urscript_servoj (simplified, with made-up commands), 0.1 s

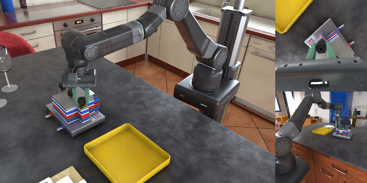R joints 10 57 39 0 84 -57, 729 -187 120, 0 0 -100, 72 -69 0, 28. Torso joints 529. Base. Camera 1164 430 628, -66 -53 -53, -65 76 4
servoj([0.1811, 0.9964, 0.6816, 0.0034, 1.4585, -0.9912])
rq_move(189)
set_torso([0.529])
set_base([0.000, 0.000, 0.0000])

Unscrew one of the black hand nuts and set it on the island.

servoj([0.1829, 0.9858, 0.6979, -0.0034, 1.4504, -1.4983])
rq_move(255)
set_base([0.000, 0.000, -0.0006])
